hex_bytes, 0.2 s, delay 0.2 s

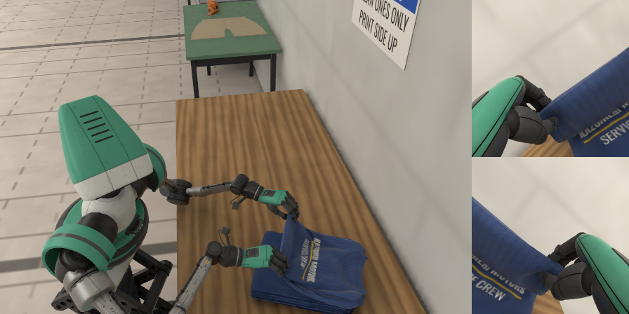R 104 1063 842, 65 76 -2, 76 -65 -3, 3, tips 22 44 122, 22 63 127, 3 59 125, -13 52 122, -27 54 109. L 159 1059 1047, 58 76 -28, -68 65 34, 3, tips 14 -43 122, 19 -62 126, 3 -61 126, -13 -55 122, -28 -55 109. Base. Camera 2019, -2 60 80, 100 3 0

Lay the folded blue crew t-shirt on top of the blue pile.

80C72783080A808807FFF8008008008008008008008008008008008008008008008248D78418057F680AFFF800800800800800800800800800800800800800800800800800800
